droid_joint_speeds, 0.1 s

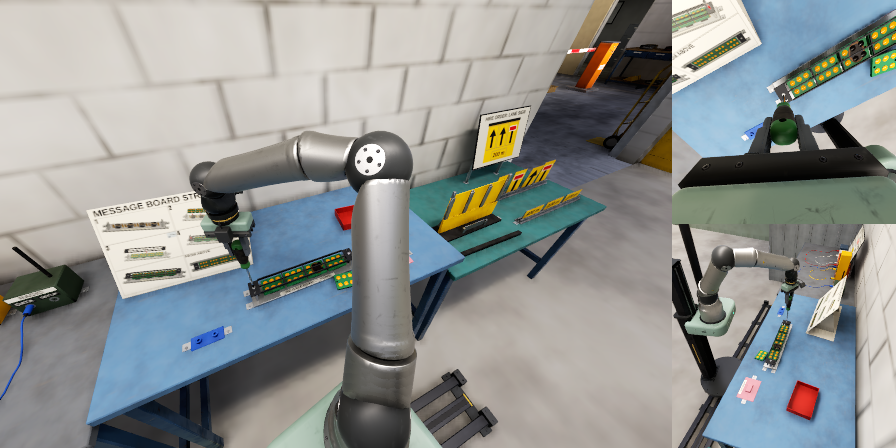R joints 46 37 74 102 -39 71 -106, 519 49 225, 0 -1 -100, -58 -81 1, 31. Torso joints 553. Base. Camera 1 100 713, 61 -44 -66, -59 -81 0

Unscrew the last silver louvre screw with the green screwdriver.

[-0.25, -0.35, -0.54, -0.02, 0.46, -0.20, 1.80, 0.80, 0.001, 0.000, 0.000, 0.00]
